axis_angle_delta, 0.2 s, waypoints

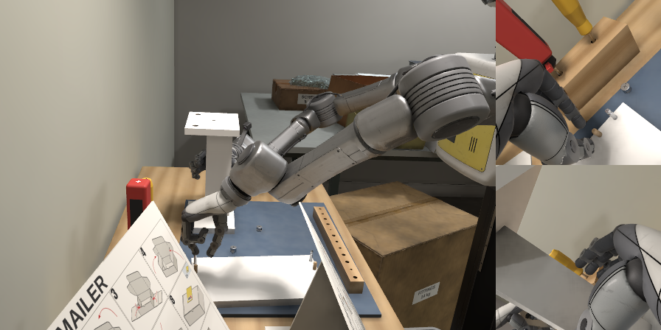R 729 -115 157, -6 100 0, 100 6 0, 91, tips 10 -2 134, 25 104 135, 7 104 136, -11 105 131. L 774 185 84, 1 3 -100, -97 26 0, 6, tips 16 -35 134, 17 -66 136, 6 -47 81, -11 -44 71. Base. Camera 805 1023 590, -13 -93 -35, -99 12 6

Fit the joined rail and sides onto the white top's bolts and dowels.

right position: 0.3 3.0 0.0; rotation: -0.30 0.18 0.94 1.3; gripper: 9.0; thumb: 0.0 0.0 0.0; index: 0.0 0.1 0.1; middle: 0.0 -0.1 0.0; ring: 0.0 0.0 0.0
left position: 0.0 0.0 0.0; gripper: 0.6; thumb: 0.1 0.0 0.0; index: 0.0 0.0 0.0; middle: 0.0 0.0 -0.1; ring: 0.0 0.0 0.0
base: 0.0 0.0 0.0
